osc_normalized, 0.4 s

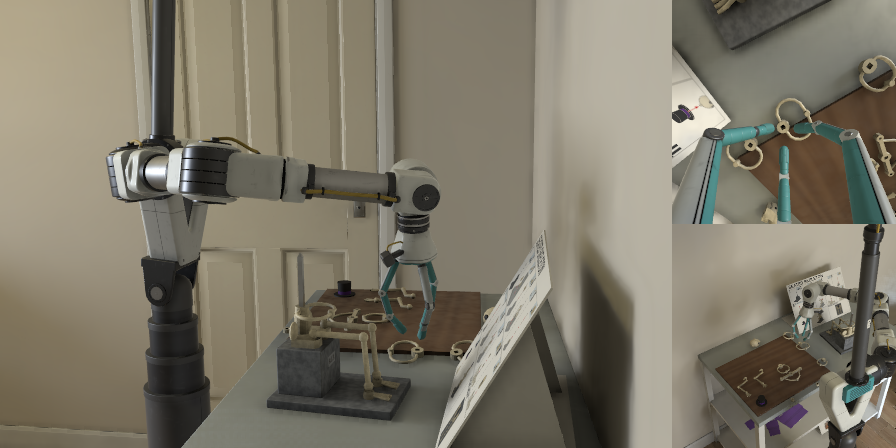R 648 -223 61, -2 17 -99, -56 81 15, 34, tips 0 -24 199, 20 12 199, -20 12 199. Camera 897 -1583 485, -28 95 -16, 96 28 -3

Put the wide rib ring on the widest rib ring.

[0.005, 0.020, -0.130, 0.000, 0.000, 0.000, 0.61, 0.000, 0.000, 0.000, 0.000, 0.000, 0.000, 0.000, 0.000, 0.000]
